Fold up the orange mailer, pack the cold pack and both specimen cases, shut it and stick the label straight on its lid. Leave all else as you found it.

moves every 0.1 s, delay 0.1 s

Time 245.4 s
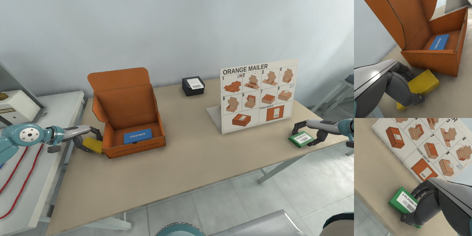C547 R647624333500600500461500592050t515512624i521577625m504578626e635546253 L408624324519598493469500405042t515484625i521427625m504427626e376566235 E486547

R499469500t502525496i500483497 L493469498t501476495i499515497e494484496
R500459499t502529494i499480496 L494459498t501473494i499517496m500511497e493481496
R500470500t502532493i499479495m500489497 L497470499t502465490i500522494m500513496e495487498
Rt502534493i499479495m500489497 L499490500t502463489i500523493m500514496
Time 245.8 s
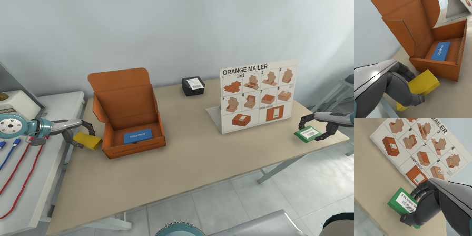C547 R647611333501600500461500592050t515512624i521577626m504577626e635544248 L406611324519598494469500405042t515484624i521427626m504427626e374560234 E486547

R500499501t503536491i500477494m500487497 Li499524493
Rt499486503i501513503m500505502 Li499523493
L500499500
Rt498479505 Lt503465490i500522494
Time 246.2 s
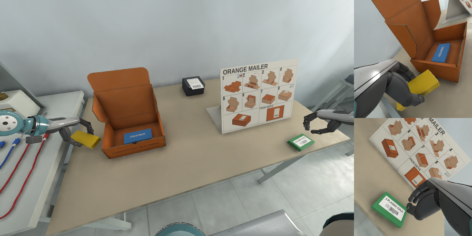C547 R647611333500600500461500592028t516528623i521570625m504572625e635544248 L406611323519598493469500405042t515484624i521428625m504427626e374559234 E486547

Lt503467491i499521494m501513496
Lt502469492i499519495m501512496
R500515500 L502515500t502470492
R500532500 L504531501i499518495
